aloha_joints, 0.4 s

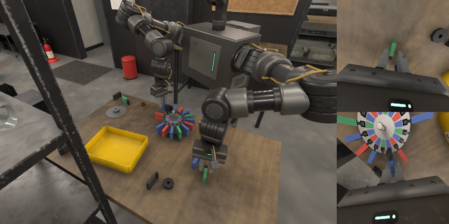R joints 116 -2 -109 118 -61 14 -65, 377 -3 116, 0 0 -100, 100 9 0, 11. L joints 114 56 -124 121 -71 4 12, 432 385 71, 0 0 -100, 64 -77 0, 25. Torso joints 715. Base. Camera 768 651 641, -44 -67 -60, -83 55 -1
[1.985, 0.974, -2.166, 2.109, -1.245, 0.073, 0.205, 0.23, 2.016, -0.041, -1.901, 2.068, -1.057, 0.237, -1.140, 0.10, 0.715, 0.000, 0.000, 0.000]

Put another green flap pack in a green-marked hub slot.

[1.892, 0.968, -2.176, 2.077, -1.191, -0.001, 0.182, 0.23, 1.974, -0.054, -1.929, 2.062, -1.052, 0.189, -1.143, 0.00, 0.715, 0.000, 0.000, -0.001]
